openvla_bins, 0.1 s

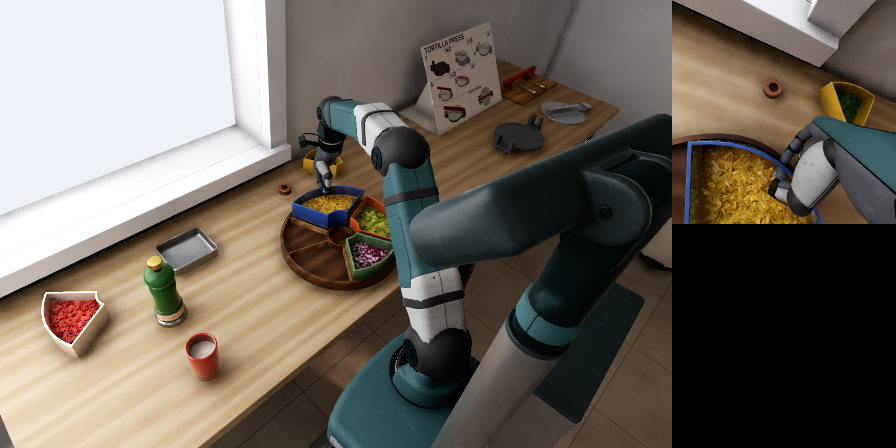R -28 -81 1218, 12 98 15, -27 -11 96, 1, tips 18 34 107, 19 55 108, 7 45 63. Camera 1645, 7 -72 -69

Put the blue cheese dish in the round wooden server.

128 130 129 128 128 128 0 128 128 128 128 128 128 128 128 128
